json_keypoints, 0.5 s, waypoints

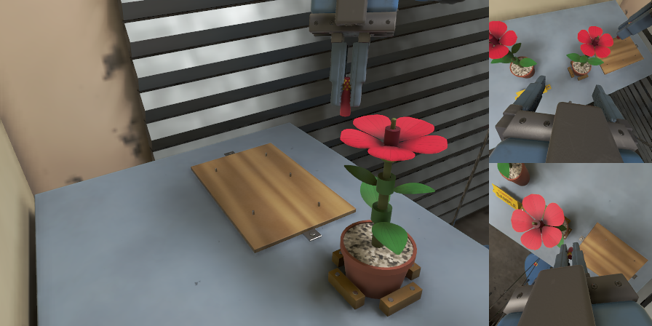R 587 -137 235, 29 19 -94, 54 -84 0, 11. L 536 91 258, 51 -48 -72, -69 -73 0, 94. Base. Camera 958 144 411, -51 -70 -50, -78 63 -7
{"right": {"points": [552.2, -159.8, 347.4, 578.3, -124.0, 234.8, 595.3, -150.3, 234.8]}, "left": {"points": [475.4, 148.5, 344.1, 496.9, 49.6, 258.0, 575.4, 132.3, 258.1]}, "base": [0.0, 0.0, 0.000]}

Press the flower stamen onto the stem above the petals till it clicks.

{"right": {"points": [572.7, -88.8, 390.3, 599.9, -54.9, 277.6, 614.3, -77.1, 277.5]}, "left": {"points": [475.4, 148.6, 344.1, 496.9, 49.8, 258.0, 575.4, 132.4, 258.1]}, "base": [0.2, 0.1, 0.000]}
